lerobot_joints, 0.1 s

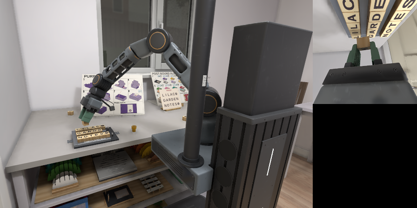R joints -47 35 95 41 39 95, 379 450 834, -10 49 -87, -98 -20 -1, 28. Torso joints 388. Base. Camera -454 525 1119, 85 -47 -26, -48 -88 3
{"j1.pos": -46.7, "j2.pos": 35.4, "j3.pos": 94.9, "j4.pos": 40.8, "j5.pos": 38.5, "j6.pos": 95.0, "grip.pos": 30, "t1.pos": 388.3, "forward.pos": 0.0, "left.pos": 0.0, "turn_left.pos": 0.0}

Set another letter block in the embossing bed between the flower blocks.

{"j1.pos": -44.4, "j2.pos": 27.7, "j3.pos": 108.7, "j4.pos": 46.1, "j5.pos": 32.4, "j6.pos": 92.3, "grip.pos": 25, "t1.pos": 388.2, "forward.pos": 0.0, "left.pos": 0.0, "turn_left.pos": 0.0}
